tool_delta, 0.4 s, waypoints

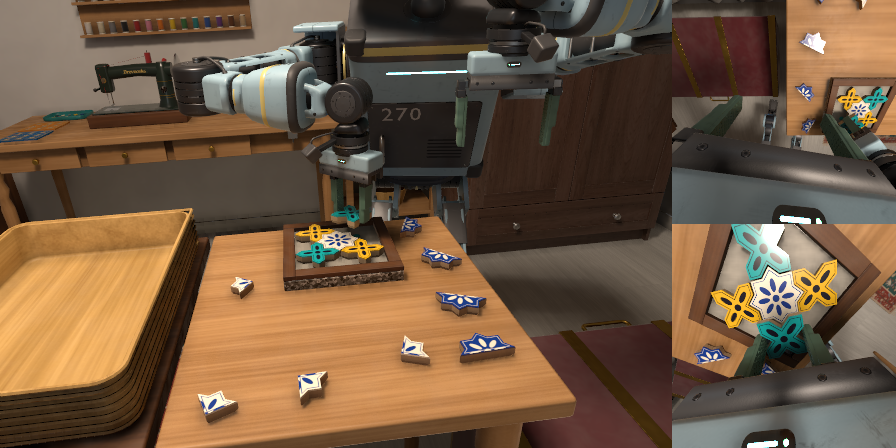R 13 356 793, -1 100 0, -78 -1 63, 50. L 240 191 676, 1 100 1, -99 1 13, 110. Base. Camera 432, -2 43 90, 100 5 0

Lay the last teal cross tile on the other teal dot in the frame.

R489500511500500500488 L500500500499501500500
